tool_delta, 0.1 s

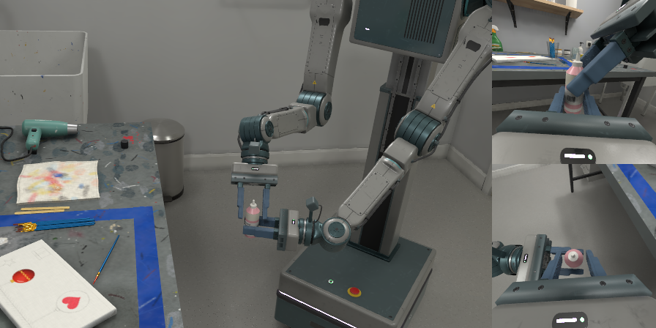R 67 724 1073, 1 77 -64, -100 0 -1, 46. L 60 758 1074, -100 0 10, 10 0 100, 31. Camera 1525, 3 48 88, 100 -7 0

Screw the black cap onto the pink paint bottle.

R513500484500500500500 L500500500500500500491
